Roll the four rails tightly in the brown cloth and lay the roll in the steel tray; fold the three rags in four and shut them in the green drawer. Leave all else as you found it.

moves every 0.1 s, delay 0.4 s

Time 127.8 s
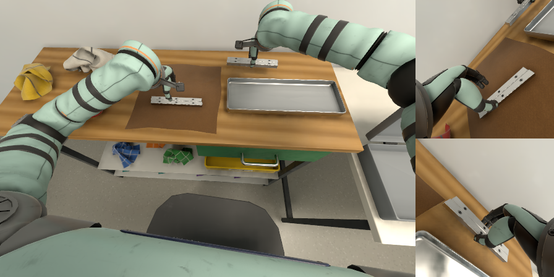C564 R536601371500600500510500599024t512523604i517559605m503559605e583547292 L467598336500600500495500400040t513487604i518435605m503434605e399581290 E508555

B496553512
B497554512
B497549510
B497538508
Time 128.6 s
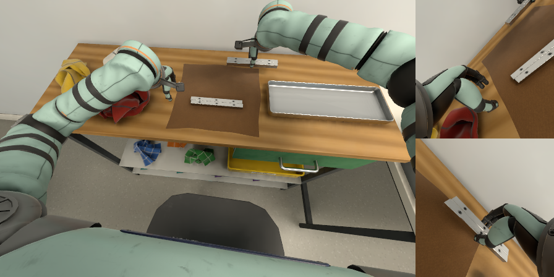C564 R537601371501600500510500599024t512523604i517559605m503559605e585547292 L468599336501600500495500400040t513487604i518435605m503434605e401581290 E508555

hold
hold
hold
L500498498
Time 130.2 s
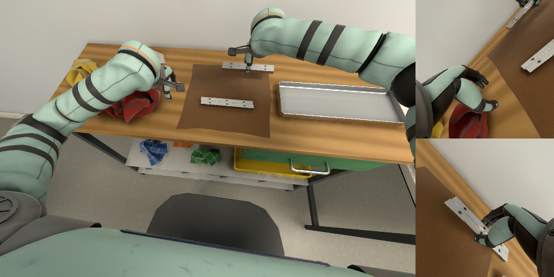C564 R531601364500600500512500599024t512523604i517559605m503559605e585546291 L467598336500600500495500400040t513487604i518435605m503434605e399581290 E508555

R486497475
R487497475
R487497476
R486497476
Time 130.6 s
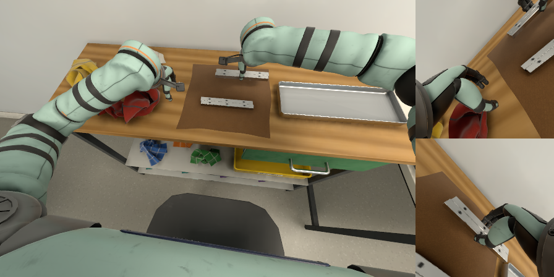C564 R524601354500600500512500599024t512523604i517559605m503559605e585545291 L467598336500600500495500400040t513487604i518435605m503434605e399581290 E508555

R487498477
R491499483e495496502
R495500489
R497500492
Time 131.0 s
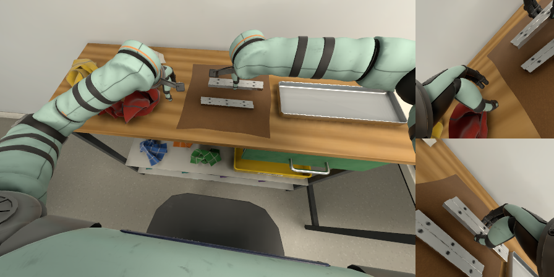C564 R518601345500600500512500599024t512523604i517559605m503559605e584545292 L467598336500600500495500400040t513487604i518435605m503434605e399581290 E508555

R498501492
R498501492
R497500492
hold
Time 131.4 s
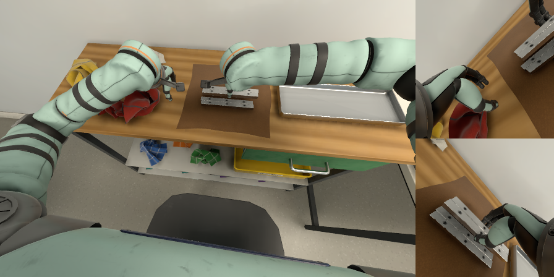C564 R514602338500600500512500599024t512523604i517559605m503559605e582544293 L467598336500600500495500400040t513487604i518435605m503434605e400581290 E508555

hold
R501497499
hold
hold
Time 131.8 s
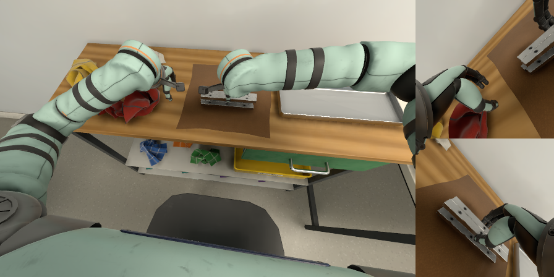C564 R512604334500600500512500599024t512523604i517559605m503559605e581544293 L467598336500600500495500400040t513487604i518435605m503434605e399581290 E508555

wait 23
R500499498
R500501498m501488496
R501502499
R501502499
R500503498m501488495
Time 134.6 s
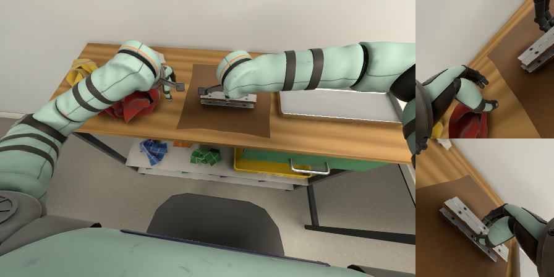C564 R512604334500600500512500599024t512523604i517559605m503559605e581545293 L467598336500600500495500400040t513487604i518435605m503434605e399581290 E508555

R500502498
R501501499m500488495
R501500499
R500500498t504532486
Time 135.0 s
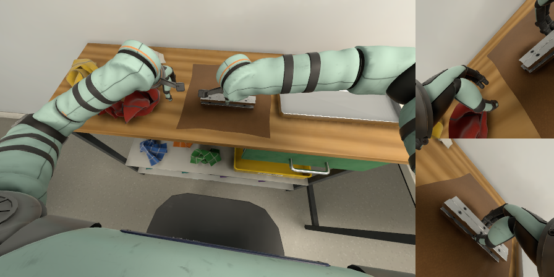C564 R512606334500600500512500599024t512523604i517559605m504560605e581546293 L467598336500600500495500400040t513487604i518435605m503434605e399581290 E508555

R500499498
R501499499
R501499499
hold
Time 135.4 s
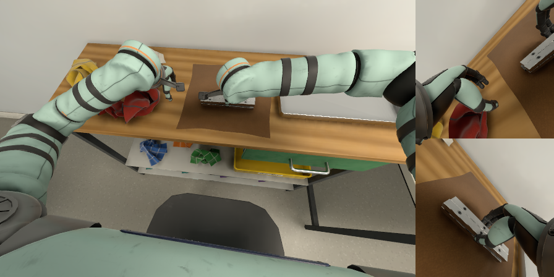C564 R513608334500600500512500599024t512523604i518559605m504560605e581547293 L467598336500600500495500400040t513487604i518435605m503434605e399581290 E508555

hold
hold
Rt503523491i499484495m500492497
Rt501507498i500495499m500497499
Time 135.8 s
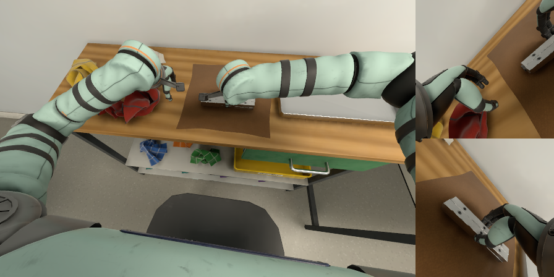C564 R513609334500600500512500599024t512523604i518559605m504559605e581548293 L467598336500600500495500400040t513487604i518435605m503434605e399581290 E508555

Rt500499500i500501500m500501500
Rt500499500i500501500m500501500
Rt500499500i500502500m500502500
Rt500498500i500502500m500502500
Rt500492500i500506500m500506500
Ri500506500m500506500
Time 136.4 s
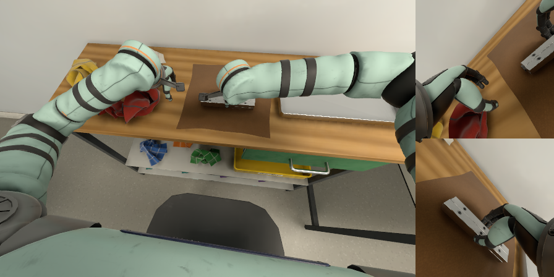C564 R513609334500600500512500599027t512521604i517560605m503561605e581548293 L467598336500600500495500400040t513487604i518435605m503434605e399581290 E508555

Ri500503500m500503500
Rt500498500m500499500
Ri500499500
Rm500499500
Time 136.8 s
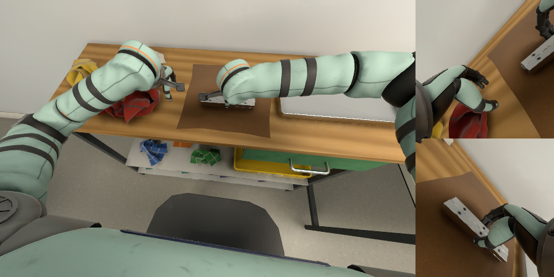C564 R513608335500600500512500599036t512516604i517565605m503565605e581548293 L467598336500600500495500400040t513487604i518435605m503434605e400581291 E508555

R500497499
R500492499m500501500
R500487499t501499500i500501500
R501484498
R502484498
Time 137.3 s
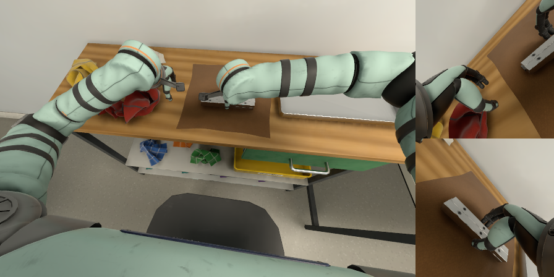C564 R513608335500600500512500599040t512513604i517566605m503565605e581548293 L467598336500600500495500400040t513487604i518435605m503434605e400581291 E508555

R503485495
R505487492
R506488490
R506488491
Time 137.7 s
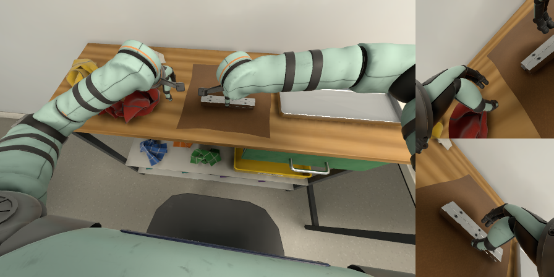C564 R513602334500600500512500599042t513512604i517567605m503566605e582544293 L467598336500600500495500400040t513487604i518435605m503434605e400581291 E508555

R504492494
hold
hold
hold
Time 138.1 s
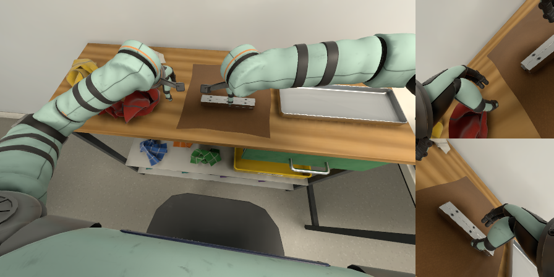C564 R515598331500600500512500599042t513512604i517567605m503566605e584541292 L467598336500600500495500400040t513487604i518435605m503434605e400581291 E508555

hold
R506499493500493500500t500501500i500499500 L502499493500508500500
R511500487500486500500 L504500488500516500500t500499500i500501500
R514501485500484500500m500499500 L505501486500519500500m500501500
R514502486500484500500m500499500 L506501486500519500500m500499500
R514502486500483500500t500505500i500497500m500498500 L505501487500518500500m500501500
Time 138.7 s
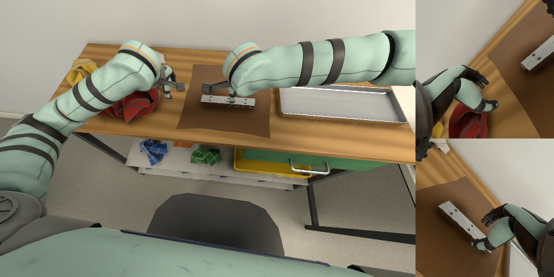C564 R515597330500600500510500599042t513512604i517567605m503566605e587540291 L467598336500600500493500400040t513487604i518435605m503434605e399581290 E508555

R514501486500483500500t500502500i500499500m500499500 L504501487500518500500m500500501
R513501486500483500500t500506500i500496500m500498500 L504501486500519500500t500496500i499503500m500502500
R513502486500483500500t499500500i500499500m500499500 L505500486500519500500t500499500i500501500e496506492
R513501486499484501500t500499500 L505501486500518500500t500495500i500503500
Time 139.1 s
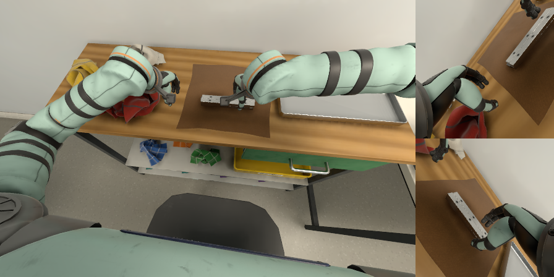C564 R521598325500600500486500599041t513513604i517566605m503566605e598543285 L469600330500600500465500406039t513486604i518436605m503434605e395583286 E508555

R514501486499484501500t500498500 L505501487500518500500t500501500i500499500
R514502486500483500500 L504501487499519500500
R513502486500483500500 L504501487499518500500
R509503488499484500500 L504502490500517500500
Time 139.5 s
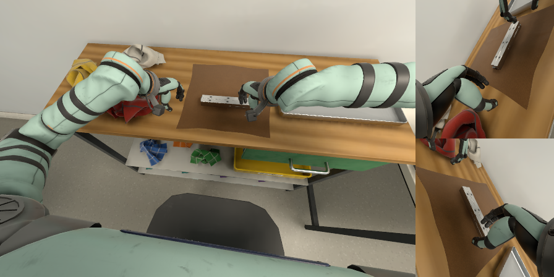C564 R526599320501600501463499593034t513517604i517563605m503564605e606544279 L471600325500600500443500418035t513484604i518437605m503436605e393584283 E508555

R506504492499485500500t500501500 L504504493500516500500i500501500
R505505493500485500500 L504504494500515500500t500499500i500501500m500501500e504506498
R505505493500485500500i500499500 L504503494500514500500t500500501m500499500e504506499
R505504492500485500500m500499500 L504503494500514500500t500496500i500503500m500501500e504504500
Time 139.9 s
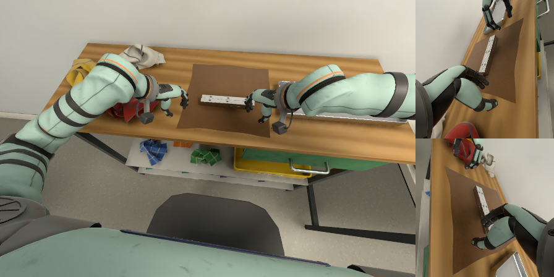C564 R532600314500600501441499581036t513515604i517563605m503564605e615543270 L473601320500600500422500437036t513485604i518437605m503436605e391585280 E508555

R505505492500485500500 L504504494499515500500t500499500i500499500
R505505492500486500500 L503504494499515500500i500499500
R504505492500485500500 L503503494500515500500i500499500
R504505492500485500500 L504503494500515500500
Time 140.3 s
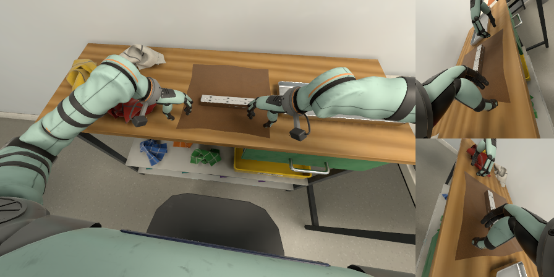C564 R534603311500600500424500565035t513515604i517563605m503564605e618543266 L475604317500600501410500457035t513485604i518437605m503436605e392587279 E508555

R504504493500486500500 L504504494500514500500
R503504496500491499500e500499501 L502504496500508500500
R501504498 L500504498
R500504499 L500504499
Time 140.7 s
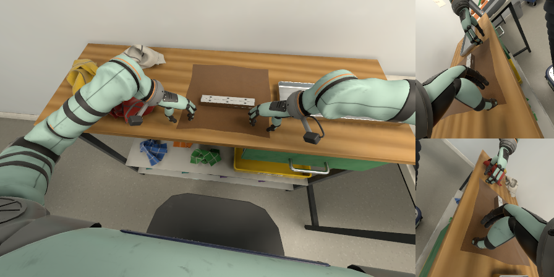C564 R537606307499600500410499543034t513516604i517563605m503563605e620543263 L476606315500600500402500482034t513484604i518437605m503437605e394587281 E508555

R500504499 L500504499
R500504499 L500503499
R499504499 L500503499
hold
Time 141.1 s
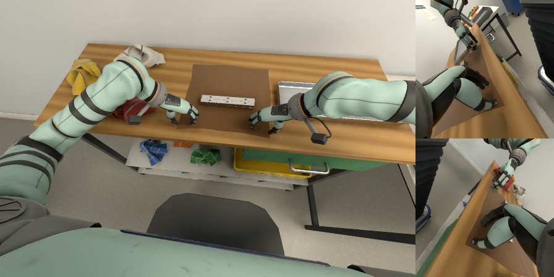C564 R538608306500600500406500533034t513516604i517563605m503563605e620543263 L477608314500600500400500492034t513484604i518437605m503437605e394588280 E508555

hold
hold
hold
hold
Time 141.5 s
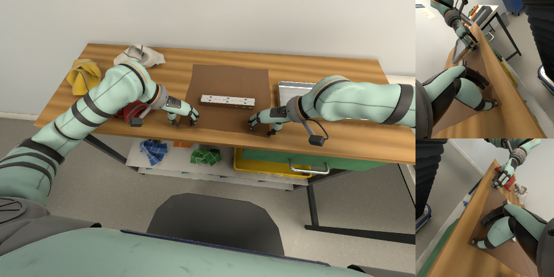C564 R538611306500600500406500534034t513516604i517563605m503563605e619544264 L477611314500600500400500492034t513484604i518437605m503437605e394589280 E508555

R499499499 L500499500
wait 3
R500499499 L500500499
R500500499500500501500 L500500499500500499500
R500501499 L499500499
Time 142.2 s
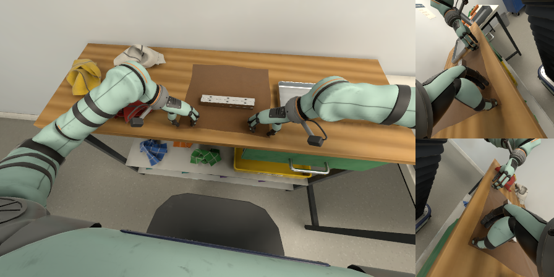C564 R537611306500600500406500534034t513516604i517563605m503563605e619545264 L477611314500600500400500491034t513484604i518437605m503437605e395590279 E508555

L499501499501500499500
R500500499501500501500 L500501499
R500500499 L500500499500500499500
R500501499500500501500 L500500499e503505497
R500501499500500501500 L500501499e503505497
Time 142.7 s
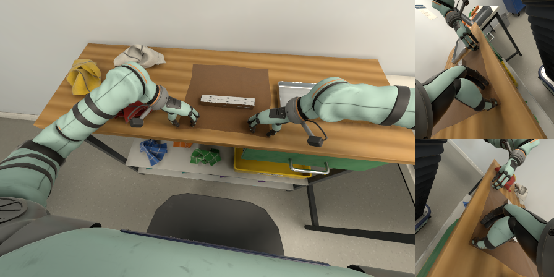C564 R537612306499600500406499534034t513516604i517563605m503563605e619545264 L477611314501600500400501492034t513484604i518437605m503437605e394591278 E508555

Le501503499
R501501499
hold
Lt500500501
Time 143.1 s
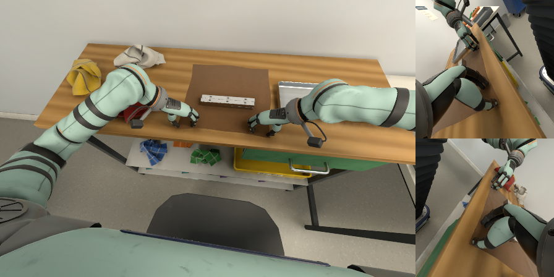C564 R538612306498600501406498534034t513516604i517563605m503563605e620546263 L477612314502600500400502492034t513484604i518437605m503437605e395592278 E508555

Rt500501500i500499500m500498500 Lt500499501i500501500m500502501
R499501499t501508499i500494499m500497499 Lt501491499i500507499m500503500
Rt501518496i500488497m500494498 L501501499t502480495i500514497m500507498
R498501500t503529490i500481494m500490497 Lt503470489i499520494m500510496
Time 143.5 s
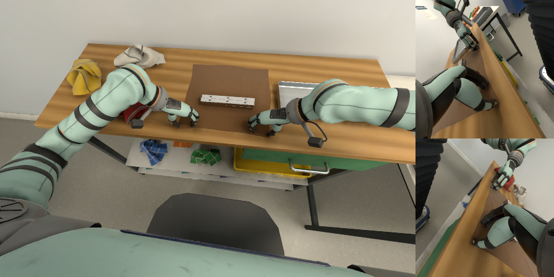C564 R538612306498600501406498534034t513516604i517562605m503563605e620546263 L477612314502600500400502491034t513484604i518437605m503437605e395592278 E508555

Rt503529488i500481493m500489497 L501500499t502480493i499513496m500508498
Rt502516493i500489496 L502498499t500494499i500504499
R499498499t501505499i500494499m500497500 Lt500502502i500501501m500501501
R498498499t500500501i499497500m500500501 Lt499504502i500500501
Rt500498502i499498501m500501502 L501499499t499505502i500500501m500500501
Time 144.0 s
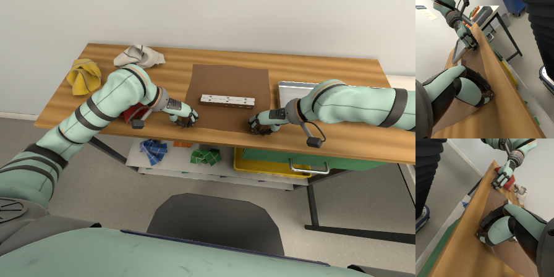C564 R537613306498600501406498534002t514536599i517548602m503555603e620546263 L478613314502600500400502491002t514463599i517452602m503445603e395592278 E508555

R498499499t499495503i499500501 L502499499t499505502i500498501m500499501
R498499500t499491503i500503501m500502501 Lt499507502i501496501m500499501
Rt499489504i501506502m500503502 L501499499t500508503i501494502
R499499499t500493503i501505502m500501502 L501499500t500505502i501497501m500500501
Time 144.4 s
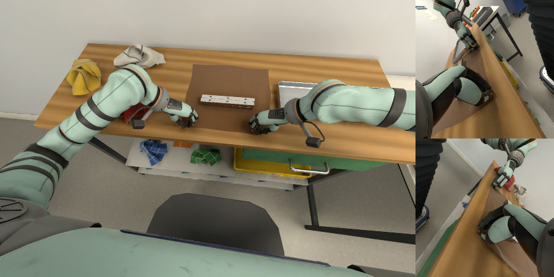C564 R537612306498600501406497534000t514538600i518548603m503551603e619546264 L478612314502600500400502491003t514465601i517452603m503448603e396592278 E508555

R498499499t500494502i501504502m500500501 L501499500t500498500i500501500
Rt500498501i500500501m500498500 L501500500t501490497i499507498m500503499
R499501500t501506499i500496499m500498499 L501500500t502481493i499512496m500506498
R499501500t501513496i499491497m500496498 L501499499t503477490i499515494m500508497
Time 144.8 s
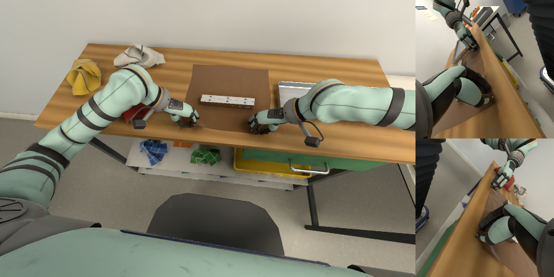C564 R536612307497600501406497534011t513529604i518552605m503553605e619546264 L479612314502600500400502492012t513472604i518448605m503447605e396592279 E508555

Rt502520492i499487495m500493497 L502499499t503478488i499515493m501508497
R498500499t502520491i499487494m500493497 Lt503478488i499516492m501506497
R498499499t504523487i499485492m501492496 L501498499t504478488i498517492m500505498
R498499499t504524487i499484492m501493497 L501498499m500506498
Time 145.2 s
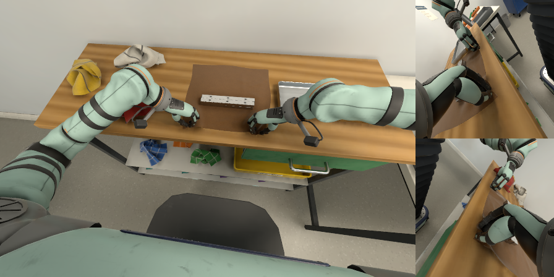C564 R536612307498600501406497534009t513529604i518550605m503551605e619546265 L480613314502600500400502492000t513464601i517453603m503451604e397592279 E508555

R498499499t504523487i498483492m501493497 L501499499t505481489i496512494m500508497
R498499500 L501499499t506482489i497514493m501509496
Rt504522487m500492497 L501499500t505487492m501509496
R499499500i497483491 L501499500t504487492
